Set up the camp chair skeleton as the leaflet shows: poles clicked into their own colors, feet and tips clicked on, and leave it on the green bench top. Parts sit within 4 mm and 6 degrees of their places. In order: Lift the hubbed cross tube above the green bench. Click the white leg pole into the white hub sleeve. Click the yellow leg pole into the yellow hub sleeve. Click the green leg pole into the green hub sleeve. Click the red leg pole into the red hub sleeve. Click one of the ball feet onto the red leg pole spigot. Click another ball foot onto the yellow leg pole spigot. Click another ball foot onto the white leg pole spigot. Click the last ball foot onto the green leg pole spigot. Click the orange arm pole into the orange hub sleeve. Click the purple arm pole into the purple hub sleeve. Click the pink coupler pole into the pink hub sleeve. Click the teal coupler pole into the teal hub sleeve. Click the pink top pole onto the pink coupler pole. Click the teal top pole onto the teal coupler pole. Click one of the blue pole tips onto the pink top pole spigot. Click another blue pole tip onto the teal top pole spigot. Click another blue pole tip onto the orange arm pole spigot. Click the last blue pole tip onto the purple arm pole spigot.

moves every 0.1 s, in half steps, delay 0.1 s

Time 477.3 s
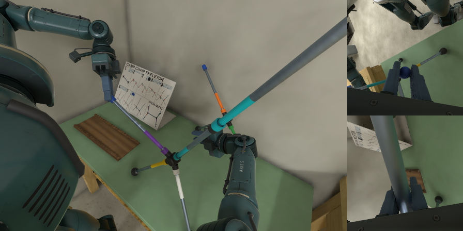C538 R531616368443547567533588466018e526578267 L454575359519575437492566575018e370526393

L517512497479480512500
L516512499474478512500
L516514499480480510500
L515514501488486507500
L515514501496490505500
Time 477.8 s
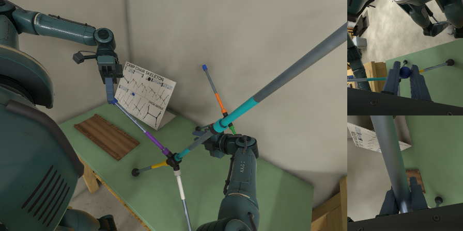C538 R532616368443547567534588466018e526578267 L455575358521563425476577559018e370527394

hold
hold
L510512502
L505508504
L501504507502498501500
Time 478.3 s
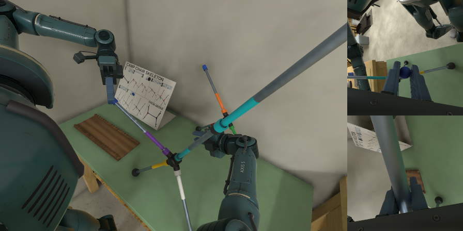C538 R532616368443548567534588466018e526578267 L455575358521562425474578557018e370527394

L496502509502498501517
L496502509
R494510499 L497500505
L498492510
R496510500502498501526 L495484520
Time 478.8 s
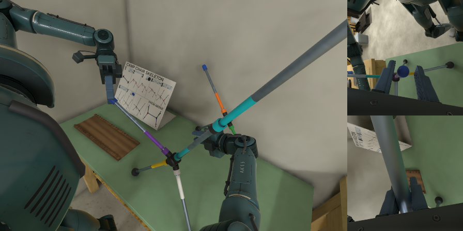C538 R531616368443547567533588466018e527579266 L455575359522563425474578557035e369525392

L489470537e491506496
L484458552e487518498
R505498494500500500500 L481446564
R513492482 L480444566
R529480467 L483454554
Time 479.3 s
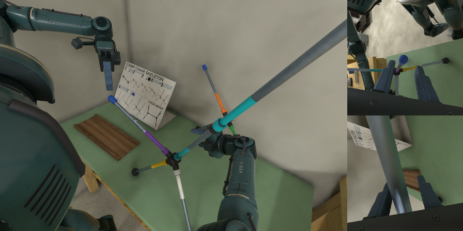C538 R531616367443547567533588467044e527579265 L451564372523563426473577557035e366526391

R542470454 L489468537500502500500
R553460439 L493484519
R559456433
R547462443
R531476464
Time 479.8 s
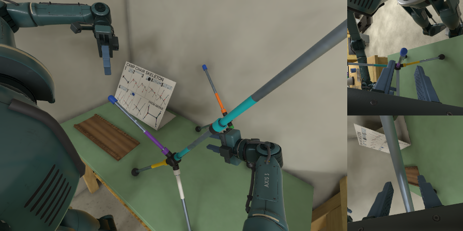C538 R544607353443547567533588467044e534575253 L449558379522563425474577558035e367527392

R514488485
R504496495
hold
hold
hold
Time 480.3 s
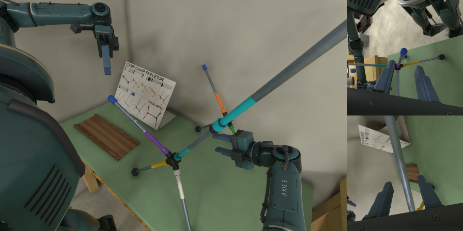C538 R546604350443547567533588467044e535574252 L449558379522563425474577558035e367527392

hold
hold
hold
hold
hold
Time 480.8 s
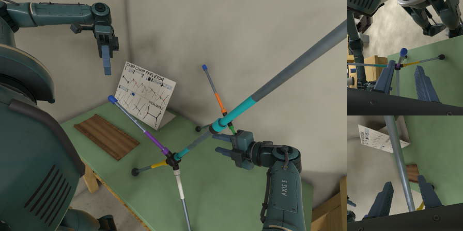C538 R546604350443547567533588467044e535574252 L449559379522563425474577558035e367527392

done
